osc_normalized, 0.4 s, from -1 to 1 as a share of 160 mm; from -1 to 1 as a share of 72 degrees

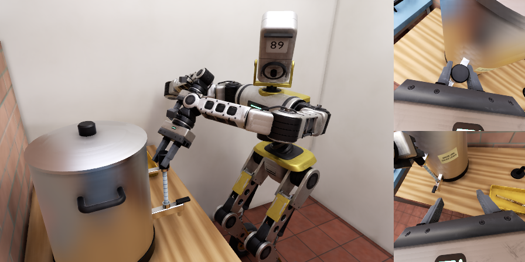R 411 -125 305, 72 19 -67, 25 -97 0, 79. L 600 75 274, 69 14 -71, 19 -98 0, 32. Base. Camera 933 767 702, -51 -76 -40, -83 56 0

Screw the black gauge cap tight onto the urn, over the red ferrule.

[0.000, 0.000, 0.000, 0.000, 0.000, 0.000, -0.43, -0.020, -0.055, -0.001, 0.000, 0.000, -0.555, 0.60, 0.000, 0.000, 0.000]
